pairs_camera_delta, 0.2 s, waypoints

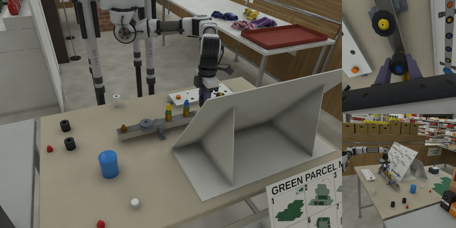R 130 -49 965, -2 80 60, 34 57 -75, 32. Base. Camera 1482, 2 -80 -60

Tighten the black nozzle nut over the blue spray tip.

position x=-2 y=+1 z=-1 rotation rx=-0.3 ry=+24.3 rz=+17.6 grip=-8
